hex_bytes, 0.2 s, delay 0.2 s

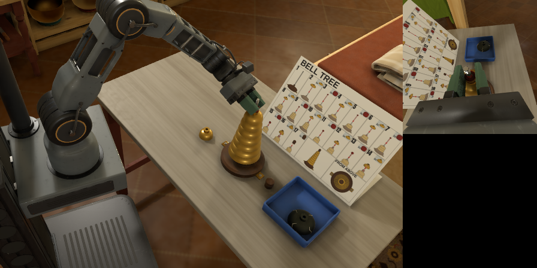R 219 741 787, 68 43 -59, -65 -1 -76, 21. Base. Camera 1734, 6 74 67, 100 -8 0

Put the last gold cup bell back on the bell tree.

8008008008008008009E3800800800
